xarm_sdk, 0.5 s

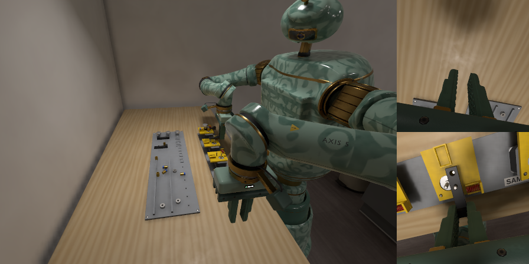R 325 -109 78, 0 0 -100, -4 -100 0, 13. L 430 365 146, 0 0 -100, 100 0 0, 16. Base. Camera 567 620 495, -16 -87 -47, -99 17 1
right.set_servo_cartesian([324.9, -108.7, 78.2, 179.8, 0.2, -2.2])
right.set_gripper_position(102)
left.set_servo_cartesian([429.8, 365.2, 146.4, -179.9, 0.0, 89.9])
left.set_gripper_position(123)
base.move(0.0, 0.0, 0.0)

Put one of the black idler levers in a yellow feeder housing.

right.set_servo_cartesian([324.8, -111.5, 66.7, 180.2, -0.2, 0.5])
right.set_gripper_position(0)
base.move(-0.1, 0.0, 0.0)
